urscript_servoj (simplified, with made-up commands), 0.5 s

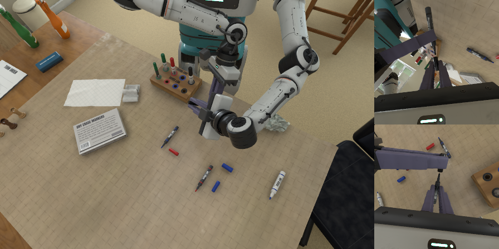R joints 113 -9 -108 95 86 -81 -18, 439 74 973, 45 -13 -89, -79 -53 -32, 12. L joints 77 16 -67 51 124 -103 137, 469 12 1015, -56 -61 -57, 78 -15 -61, 13. Torso joints 367. Camera 815 112 1598, -41 -16 -90, -23 97 -7
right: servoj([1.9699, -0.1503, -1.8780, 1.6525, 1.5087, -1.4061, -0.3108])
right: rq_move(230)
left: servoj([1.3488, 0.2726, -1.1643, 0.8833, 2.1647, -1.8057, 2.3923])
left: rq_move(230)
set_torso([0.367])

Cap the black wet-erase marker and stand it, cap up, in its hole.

right: servoj([1.9821, -0.1172, -1.8710, 1.6782, 1.5123, -1.4103, -0.3200])
right: rq_move(255)
left: servoj([1.3385, 0.3055, -1.1786, 0.9118, 2.1749, -1.7995, 2.3800])
left: rq_move(254)
